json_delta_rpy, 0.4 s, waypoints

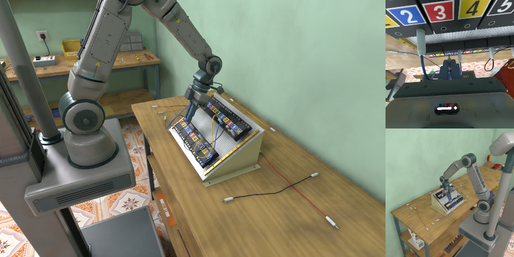R 423 22 119, -39 -2 -92, 1 -100 1, 7. Base. Camera 124 -675 564, 35 76 -55, 91 -41 1

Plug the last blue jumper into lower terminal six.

{"arm": {"position": {"x": 6.8, "y": -0.3, "z": -10.2}, "rotation": {"roll": 0.4, "pitch": 0.2, "yaw": 0.0}, "grip": 0.00}}
